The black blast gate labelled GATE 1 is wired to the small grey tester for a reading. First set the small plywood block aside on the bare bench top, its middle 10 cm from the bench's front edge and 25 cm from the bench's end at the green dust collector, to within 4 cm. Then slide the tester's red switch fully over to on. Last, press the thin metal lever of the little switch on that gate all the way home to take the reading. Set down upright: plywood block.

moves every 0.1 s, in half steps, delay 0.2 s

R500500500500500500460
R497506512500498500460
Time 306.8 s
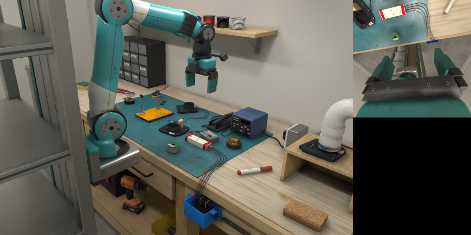C523 R520585515500600500567500426094e453513482

R491516530500496500465
R485528554500496500500
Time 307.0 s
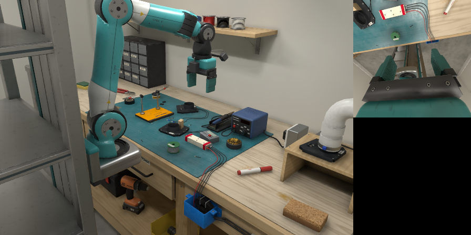C523 R520586516500600500568500426060e453513483

R480538574500494500500
R476548588500492500500
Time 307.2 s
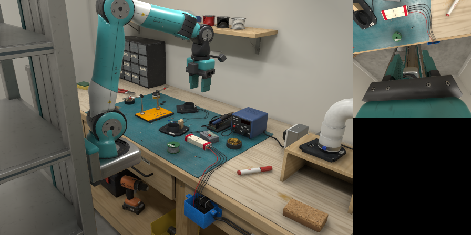C523 R519588521500600500569500427046e455514484

R475552593500492500500
R475552593500492500500
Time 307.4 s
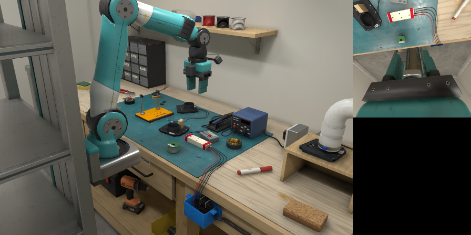C523 R516593531500600499571500429046e458515488

R474556595502490501500
R475558590503490499500
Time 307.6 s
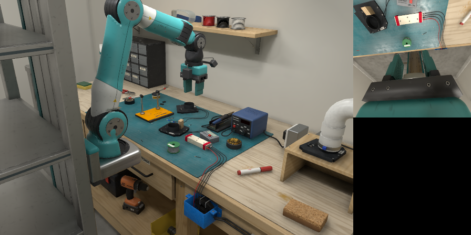C523 R514599541500600499573499431046e461516494

R477560587503490499500
R478562585500490500500
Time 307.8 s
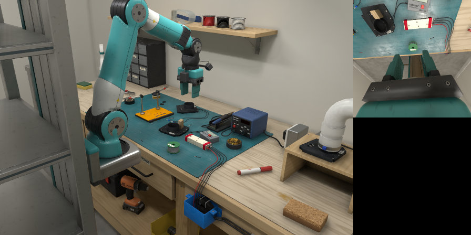C523 R511604548500600499575500434046e462517497

R478566585500490500500
R478572581502490501500
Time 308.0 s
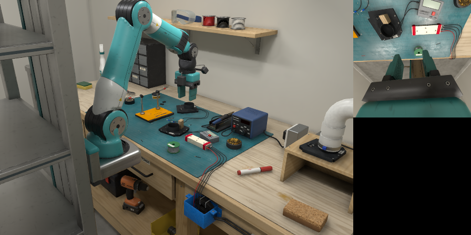C523 R508612559500600499578500437046e466522507

R479576576502490501500
R482578567503492499500
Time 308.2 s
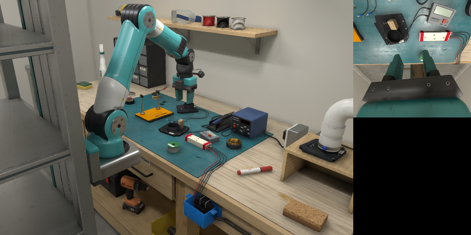C523 R506619568500600499580500440046e468526515

R487570551501494498500
R492558535500494500500
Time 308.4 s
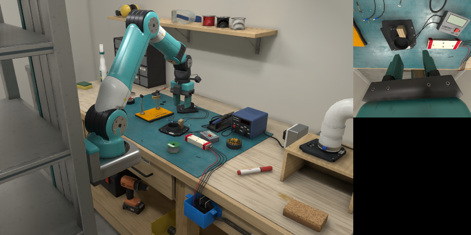C523 R504627575500600500582500442046e470531522

R495536520502494501500
R497520508503496499500
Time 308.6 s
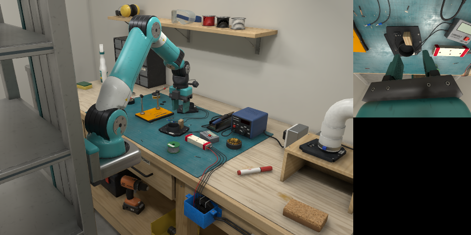C523 R503634579500600499583500444046e472535527

R501510503
hold
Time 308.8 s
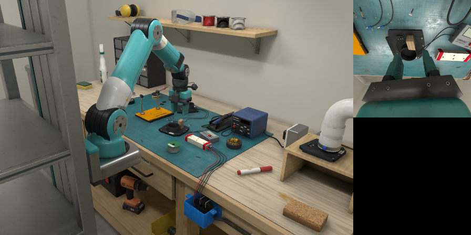C523 R503636580500600500584500445046e472536528

R500500500
hold
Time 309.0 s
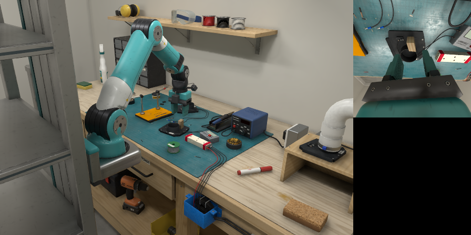C523 R503637580500600500584500446046e472537529

hold
R500502500
R503516507500498500500
R506534513500496500500
R506544513500494500500
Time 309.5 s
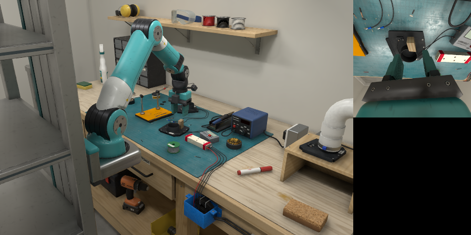C523 R503637580500600500584500446046e472537529

R505544508500492500500
R502534504500494500500
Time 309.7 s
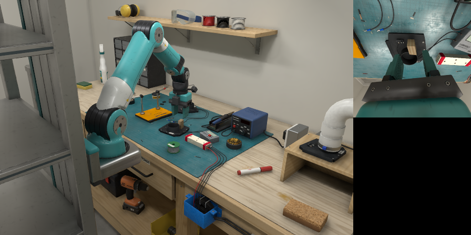C523 R503641582500600500585500447046e473539531

R502522501500496500500
R500510500
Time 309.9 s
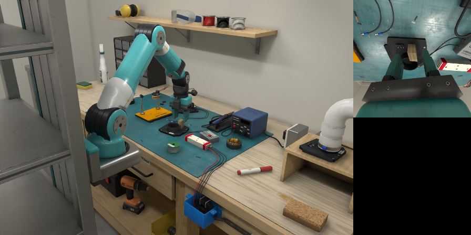C523 R504647583500600500587500450046e475543534

R500506500
hold
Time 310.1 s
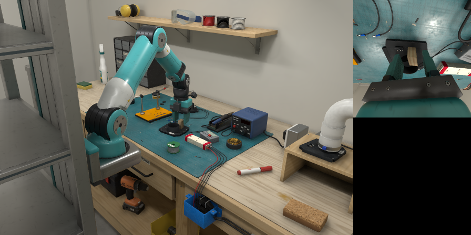C523 R504648583500600500587500451046e475544535

hold
hold
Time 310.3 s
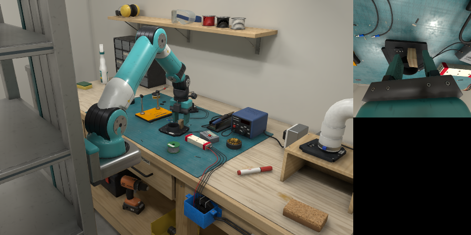C523 R504649583500600500587500451046e476544535

R500500500500500500460
R500500500500500500460
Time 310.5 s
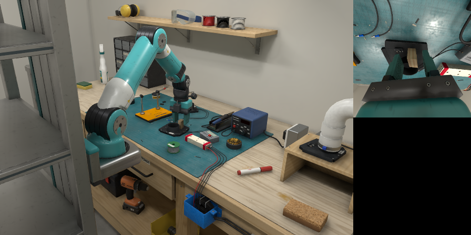C523 R504649583500600500587500451046e476544535

R500500500500500500466
hold
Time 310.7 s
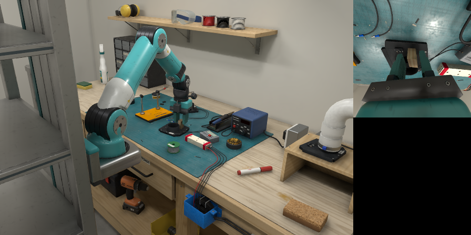C523 R504649583500600500587500451023e476544535

hold
hold
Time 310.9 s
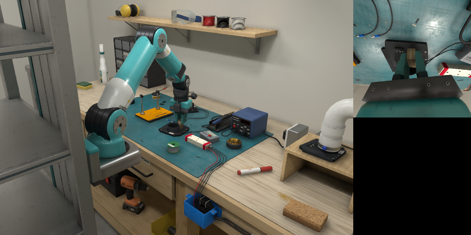C523 R504649583500600500587500451017e476544535

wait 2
R500478500
R500454496
R511432479
R523430455
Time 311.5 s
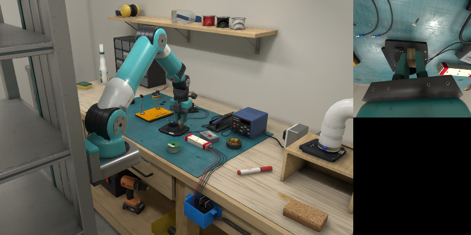C523 R504646583500600500587500451017e474542533

R537444429
R545468413
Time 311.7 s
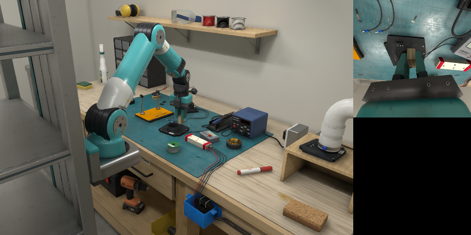C523 R506638580500600500587500451017e474536527

R551484402
R551490402
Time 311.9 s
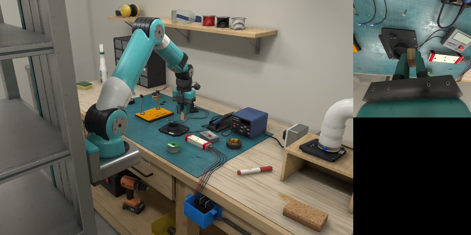C523 R510633572500600500587500451017e475532521

R551496402
R550498401
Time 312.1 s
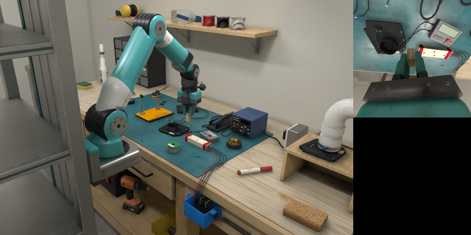C523 R515632561500600500587500451017e477530515

R551500400
R551500400
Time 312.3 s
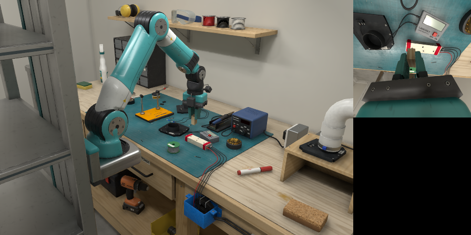C523 R521631551500600500587500451017e479528510

R550500404
R551500402
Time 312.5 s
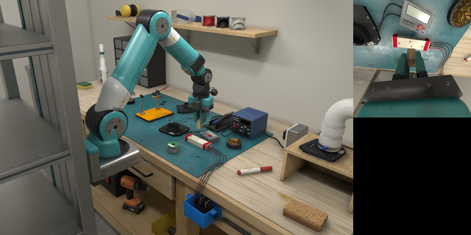C523 R525631542500600500587500451017e480528507

R552500401
R551500402
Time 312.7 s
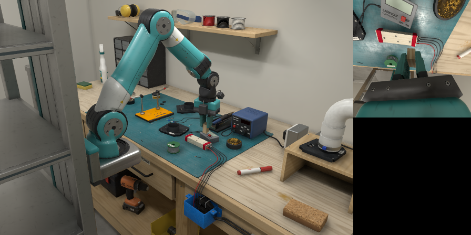C523 R532631529500600500587500451017e484527500

R551500402
R552500401
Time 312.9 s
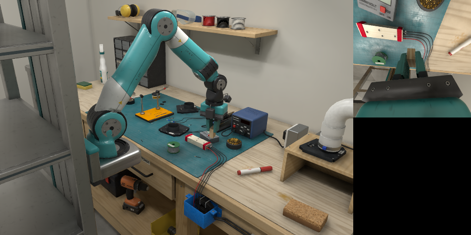C523 R537631519500600500587500451017e487527495

R551500400
R552500401
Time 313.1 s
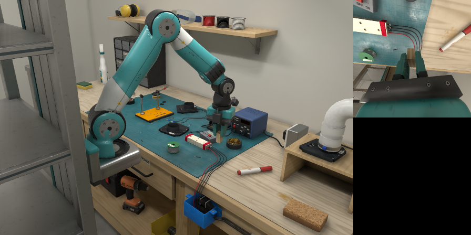C523 R543631508500600500587500451017e489528490

R551500400
R551500400
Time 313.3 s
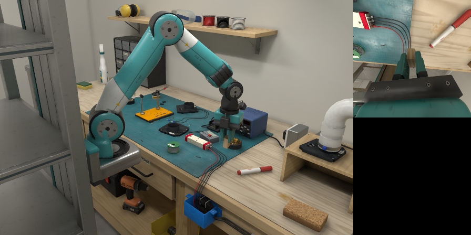C523 R548631498500600500587500451017e492529485

R552504401
R551508402
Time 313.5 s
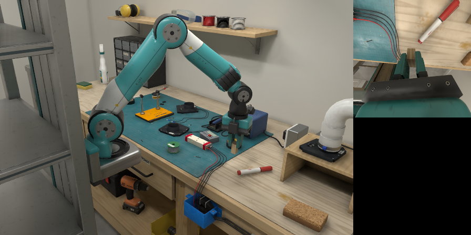C523 R554631487500600500587500451017e495531480

R551516402
R550526404
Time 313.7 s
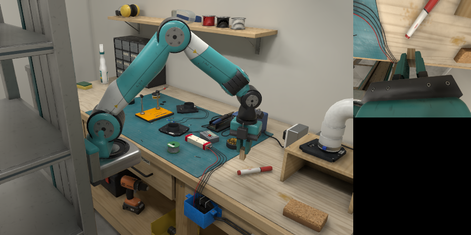C523 R558632479500600500587500451017e497532478

R544544414
R535560428
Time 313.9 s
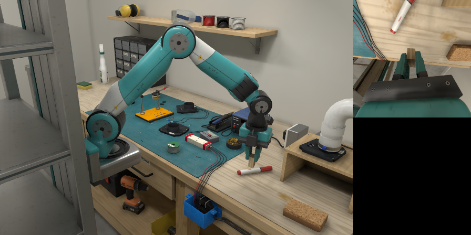C523 R563633469500600500587500451017e501536472

R523570455
R511566483
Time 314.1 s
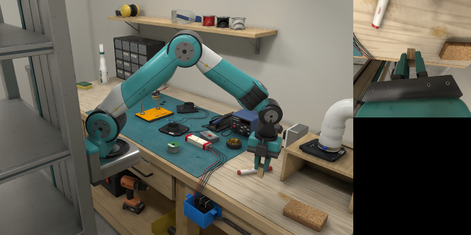C523 R569639457500600500587501451017e508544465

R504548498
R500526500
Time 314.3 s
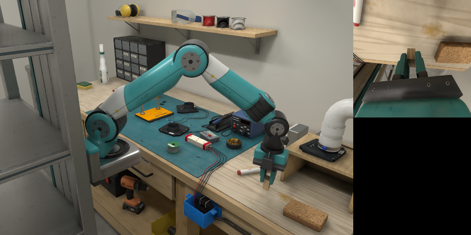C523 R571645453499600500587501451017e510547464

R499512502
R499508502
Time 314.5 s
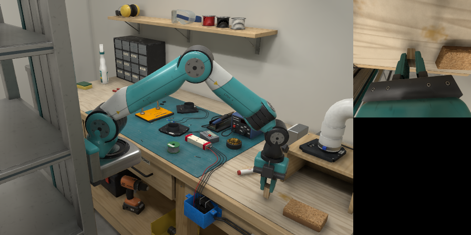C523 R571651453500600500587500451017e513551463

hold
hold
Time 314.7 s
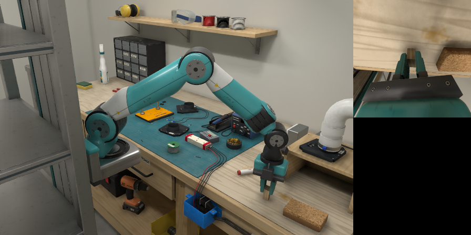C523 R571652453500600500587500451017e513551463

R499502502500500500516
hold
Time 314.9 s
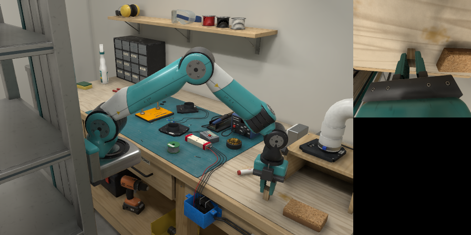C523 R571652453500600500587500451017e513551463

hold
R500498500
